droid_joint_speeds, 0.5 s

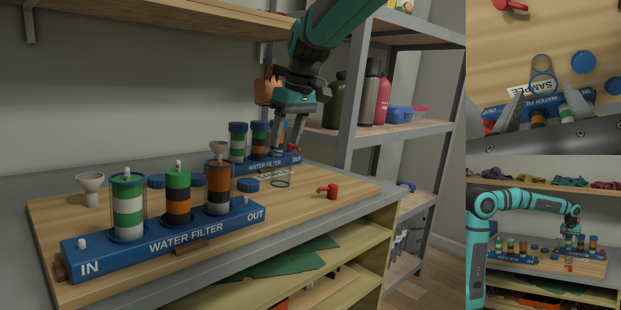R joints 40 1 102 7 67 -37, 570 -394 128, 20 -2 -98, 9 100 0, 58. Camera 144 185 267, 70 -67 -25, -68 -73 5

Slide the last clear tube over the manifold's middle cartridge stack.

[0.00, 0.01, 0.06, 0.00, -0.08, -0.01, 0.48]
